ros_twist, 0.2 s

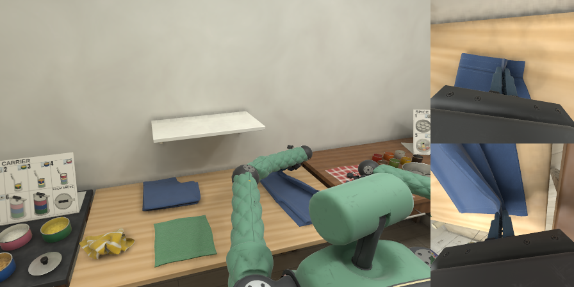R 588 -371 49, -4 46 -89, 7 -89 -46, 4. L 992 -218 42, 54 39 -75, 7 -91 -42, 5. Base. Camera -326 397 850, 90 -15 -41, -17 -98 -2

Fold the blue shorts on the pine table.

right_twist: {linear: {x: 0.001, y: -0.003, z: -0.042}, angular: {x: 0.04, y: 0.00, z: 0.00}}
right_gripper: {position: 0.000}
left_twist: {linear: {x: 0.001, y: -0.003, z: -0.020}, angular: {x: -0.01, y: 0.04, z: 0.00}}
left_gripper: {position: 0.000}
cmd_vel: {linear: {x: 0.000, y: 0.000}, angular: {z: 0.00}}
